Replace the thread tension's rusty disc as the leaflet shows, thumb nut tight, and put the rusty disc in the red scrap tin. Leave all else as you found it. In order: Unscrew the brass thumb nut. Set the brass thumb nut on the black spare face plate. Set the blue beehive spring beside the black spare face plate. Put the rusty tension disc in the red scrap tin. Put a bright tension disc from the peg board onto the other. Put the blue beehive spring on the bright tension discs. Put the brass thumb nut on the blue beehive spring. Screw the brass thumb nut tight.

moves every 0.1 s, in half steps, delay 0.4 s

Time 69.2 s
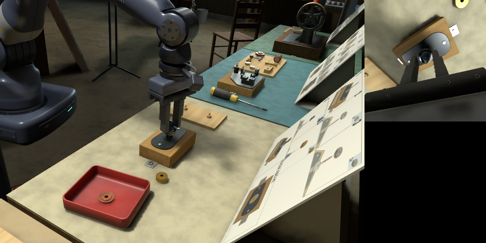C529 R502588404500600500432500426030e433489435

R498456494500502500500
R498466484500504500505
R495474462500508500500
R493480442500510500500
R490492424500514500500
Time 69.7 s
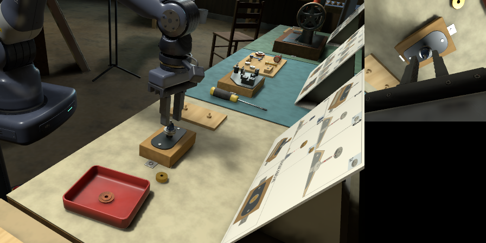C529 R502582404500600500432500427030e431488436

R490502414500516500500
R490512422500516500500
R493524438500512500500
R495540454500510500500
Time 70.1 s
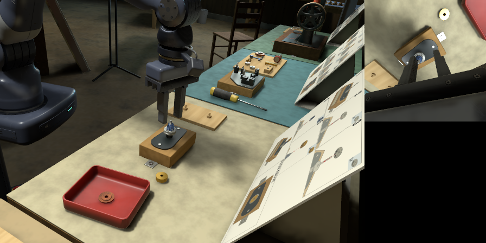C529 R501578392500600500426500432035e431489431

R495550466500506500500
R496554480500504500500
R498550492
R498538498
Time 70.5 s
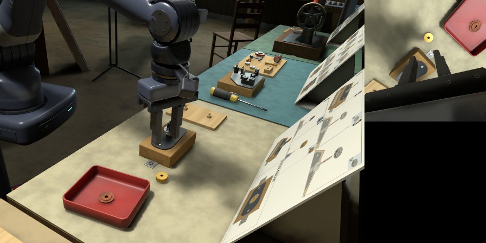C529 R500583378500600500420500440035e434495423

R498524500
hold
R500502500
hold
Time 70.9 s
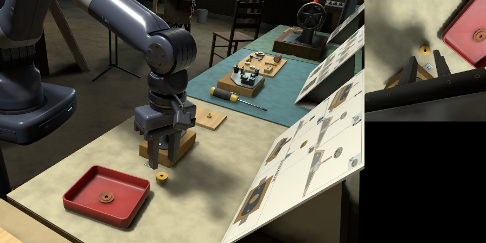C529 R499594375500600501419500441035e437499420

hold
hold
R498516502
R498532502
R498532500
